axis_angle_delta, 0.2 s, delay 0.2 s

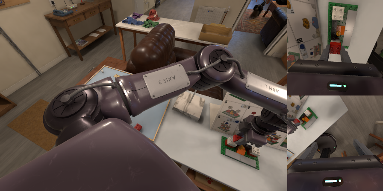R 471 -303 352, 3 -1 -100, -10 -100 1, 110. L 565 -42 87, 0 0 -100, -88 -47 0, 30. Base. Head 54 50. Camera 102 60 633, 37 52 -77, 81 -59 0

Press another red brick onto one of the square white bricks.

right position: 0.0 -0.1 0.0; rotation: 0.95 0.31 -0.02 0.1
left position: 0.0 0.0 -0.3; rotation: 0.88 -0.08 0.47 0.1; gripper: 2.1
base: 0.0 0.0 0.0
head: -0.1 0.0
